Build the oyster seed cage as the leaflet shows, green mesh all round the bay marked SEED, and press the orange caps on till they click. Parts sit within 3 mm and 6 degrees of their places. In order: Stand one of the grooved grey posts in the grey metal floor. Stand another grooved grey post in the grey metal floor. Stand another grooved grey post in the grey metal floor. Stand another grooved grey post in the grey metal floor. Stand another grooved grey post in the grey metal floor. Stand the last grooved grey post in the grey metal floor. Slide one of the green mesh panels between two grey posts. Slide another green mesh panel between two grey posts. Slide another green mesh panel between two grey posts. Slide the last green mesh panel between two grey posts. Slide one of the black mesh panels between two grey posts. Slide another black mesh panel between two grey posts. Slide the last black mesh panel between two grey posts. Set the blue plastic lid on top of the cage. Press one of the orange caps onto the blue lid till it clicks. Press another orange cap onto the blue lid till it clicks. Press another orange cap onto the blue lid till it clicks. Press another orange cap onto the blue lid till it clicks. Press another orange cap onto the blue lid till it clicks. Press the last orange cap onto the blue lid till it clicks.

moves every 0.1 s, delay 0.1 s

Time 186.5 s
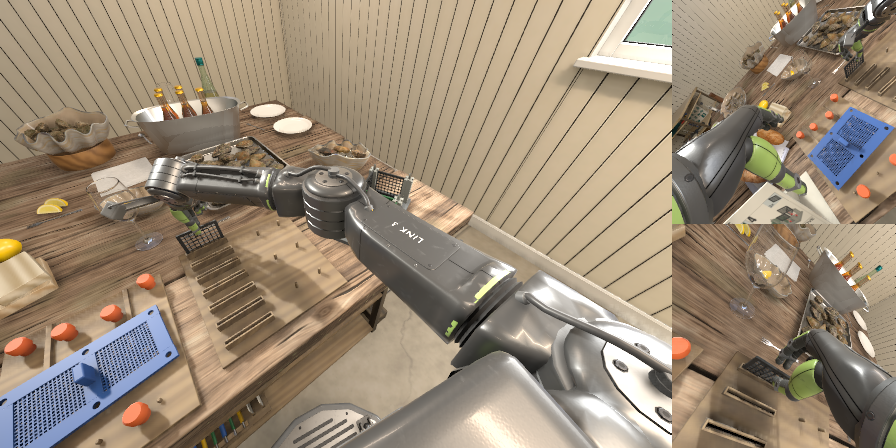C545 R413610359501600500439501579016t515531624i524563625m507562625r490540566l479539560e503556323 L374553264500600500542500409096t515512623i521394624m504394625r487393622l472396602e380548180

R501507499t500504500i500495500m500495500
R501502499t500504500i500495500m500495500
Rt500504500i500495500m500495500
Rt500504500i500495500m500495500
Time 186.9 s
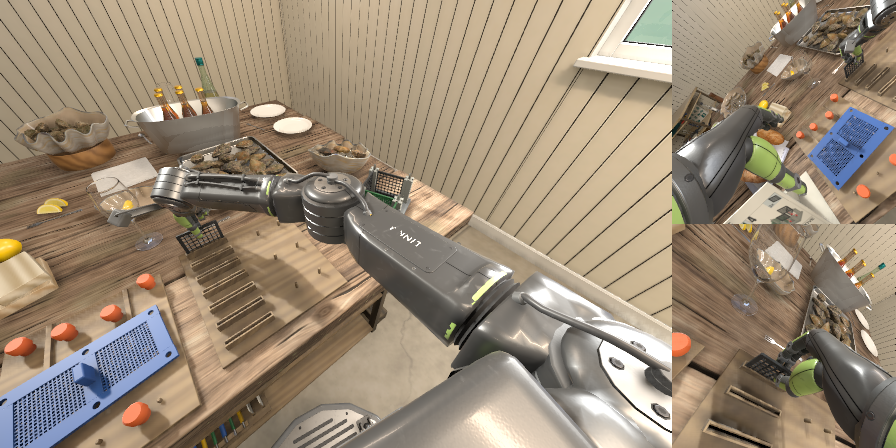C545 R412613359500600500439500579005t515536624i524557625m507556625r490540566l479539560e502558322 L374553264500600500542500409096t515512623i521394624m504394625r487393622l472396602e380548180

Rt500504500i500495500m500495500
Rt500504499i499499499m499498499
Rt501512496i498496498m499496497r500500498l500500498
Rt502519492i498493496m499493495r500500497
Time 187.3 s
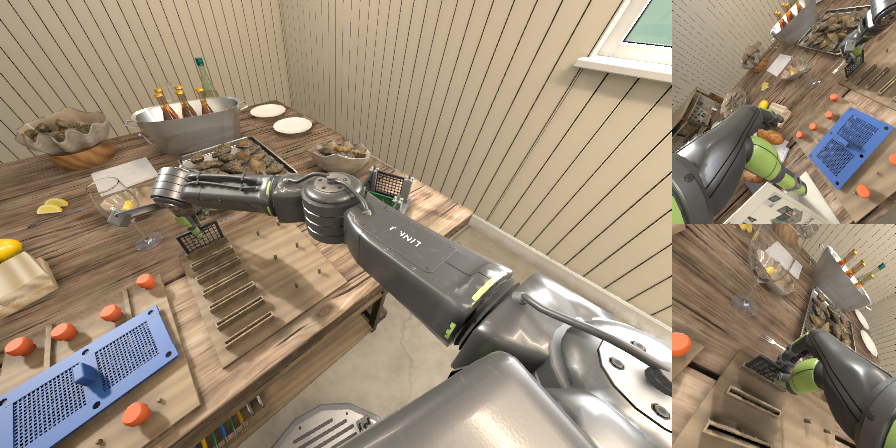C545 R412613359500600500439500579001t515537625i524554625m507553626r490540566l479539560e502558322 L374553264500600500542500409096t515512623i521394624m504394625r487393622l472396602e380548180

R502497500t502519492m499491495l501500497
R502490499t502519492i498490496m499490495r500500497
R502481499r500500497l501501497
R501472499
